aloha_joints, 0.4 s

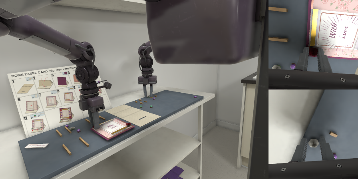R joints 89 34 -123 61 -59 15 1, 584 -319 932, 1 0 -100, -87 -50 -1, 27. L joints 83 35 -108 99 -69 -9 65, 440 135 942, 0 0 -100, -100 -2 0, 18. Torso joints 864. Base. Camera -128 386 1221, 75 -62 -24, -65 -75 -8
[1.452, 0.603, -1.879, 1.735, -1.210, -0.162, 1.136, 0.17, 1.558, 0.596, -2.152, 1.062, -1.030, 0.261, 0.021, 0.25, 0.864, 0.000, 0.000, 0.000]

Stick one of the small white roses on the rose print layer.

[1.446, 0.599, -1.884, 1.731, -1.204, -0.166, 1.136, 0.30, 1.559, 0.595, -2.152, 1.062, -1.031, 0.261, 0.022, 0.14, 0.863, 0.000, 0.000, 0.000]
